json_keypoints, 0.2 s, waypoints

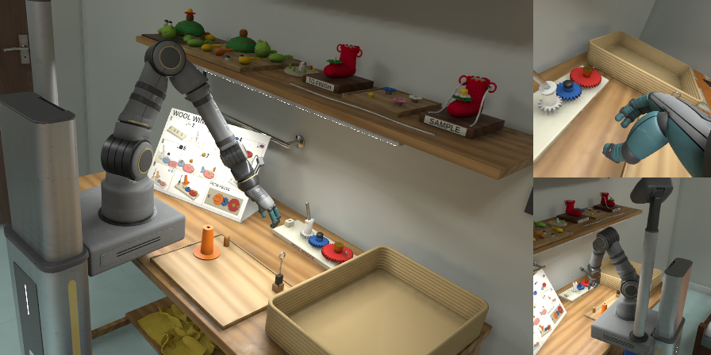R 394 -202 116, 37 5 -93, -15 -98 -11, 35, tips 12 16 104, 20 63 105, 5 63 105. Base. Camera -587 -1003 811, 70 59 -41, 67 -73 10
{"arm": {"points": [350.4, -207.4, 227.5, 398.5, -175.0, 119.0, 390.5, -228.8, 113.2], "thumb": [12.3, 15.6, 103.9], "index": [20.0, 63.0, 104.9], "middle": [5.4, 62.7, 104.8]}, "base": [0.0, 0.0, 0.000]}

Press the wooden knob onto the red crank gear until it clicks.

{"arm": {"points": [328.6, -154.0, 227.3, 357.6, -125.7, 111.1, 346.1, -179.1, 108.1], "thumb": [12.2, 15.7, 104.0], "index": [20.0, 62.3, 104.9], "middle": [5.3, 62.3, 104.7]}, "base": [0.2, -0.1, 0.000]}
